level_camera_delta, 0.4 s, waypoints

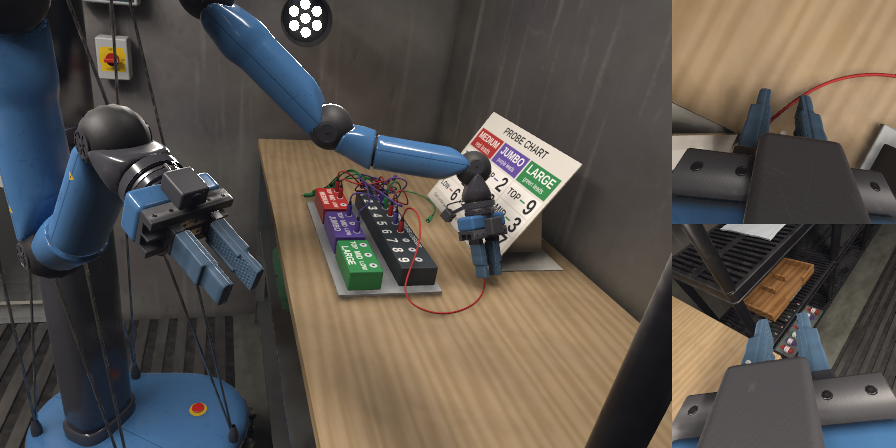R -71 273 413, 70 37 -61, -65 0 -76, 27. L 383 547 939, 24 87 -44, -88 0 -47, 27. Base. Camera 581, 4 44 89, 100 -10 0

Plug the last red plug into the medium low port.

R500500500 L500517497500500500500 B500500500
